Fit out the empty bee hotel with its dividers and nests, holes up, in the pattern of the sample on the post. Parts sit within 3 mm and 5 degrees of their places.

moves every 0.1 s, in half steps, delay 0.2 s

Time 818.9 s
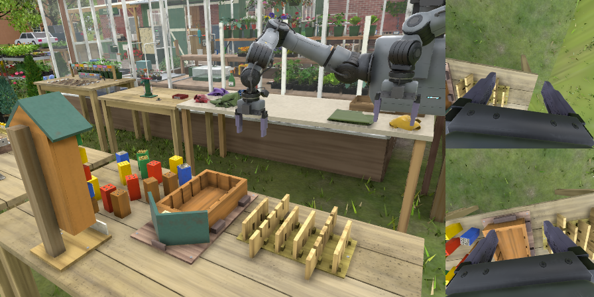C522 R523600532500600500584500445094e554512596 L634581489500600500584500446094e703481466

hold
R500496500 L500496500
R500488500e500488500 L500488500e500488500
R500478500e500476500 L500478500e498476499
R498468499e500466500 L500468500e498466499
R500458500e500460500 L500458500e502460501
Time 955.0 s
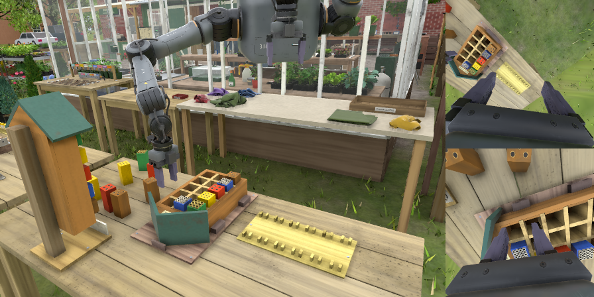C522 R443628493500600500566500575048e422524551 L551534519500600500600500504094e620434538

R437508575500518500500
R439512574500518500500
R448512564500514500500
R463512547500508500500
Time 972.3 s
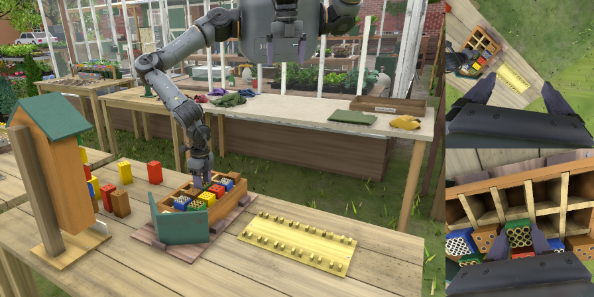C522 R475640498501600499554500584043e430536546 L551534519500600500600500505094e620434538

hold
hold
hold
R500492500
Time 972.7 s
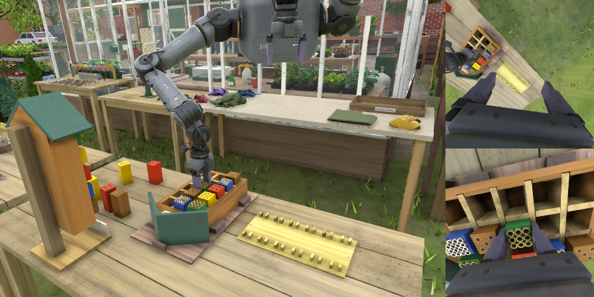C522 R475640498501600499554500584048e430536546 L551534519500600500600500504094e620434538

R500460500
R497432502
R474442525
R451470554
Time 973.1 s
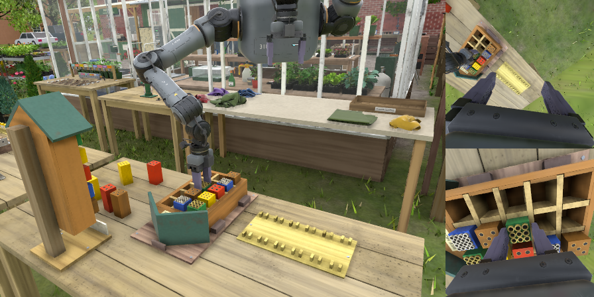C522 R475634498501600499554500584048e429535547 L551534519500600500600500505094e620434538

R435490572
R430498573
R427502576
R428504577
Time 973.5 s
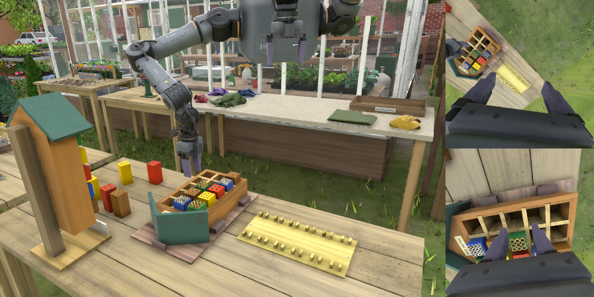C522 R463628510500600499554500584048e420526557 L551534519500600500600500504094e620434538

R428504577
R428504577
R429504574
R430504576501500502500
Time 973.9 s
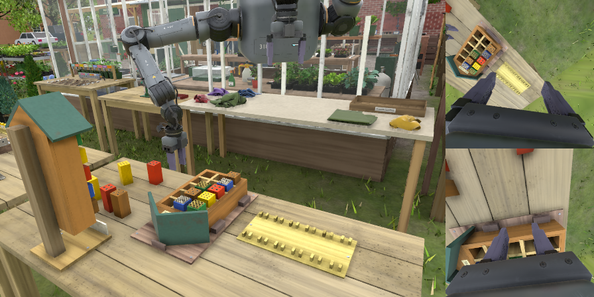C522 R447629528501600499554500584048e413513572 L551534519500600500600500505094e620434538

R428506577
R427506576
R430508573
R437508568e502470522
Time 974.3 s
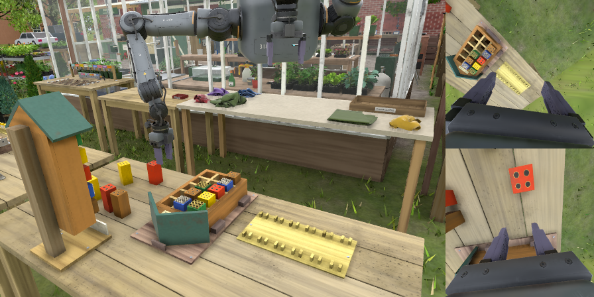C522 R431630545500600500554500584048e411500581 L551534519500600500600500505094e620434538

R451510554e501484514
R465510536e501492507
R482508519e501498507
Re500500500
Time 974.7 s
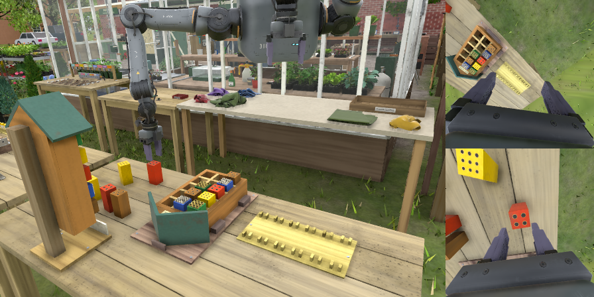C522 R418632558500600500554500584048e411492586 L551534519500600500600500504094e620434538

hold
hold
hold
hold
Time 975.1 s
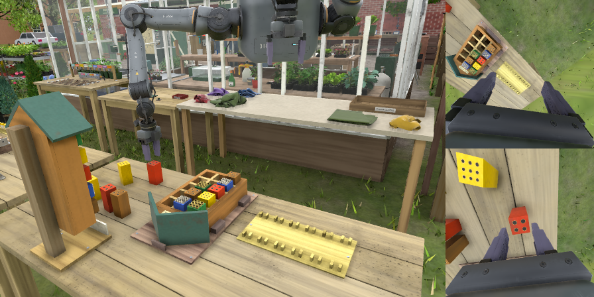C522 R417632559500600500554500584048e411492586 L551534519500600500600500505094e620434538

R500526500500502500520
R500550500
R502556499
R500546500
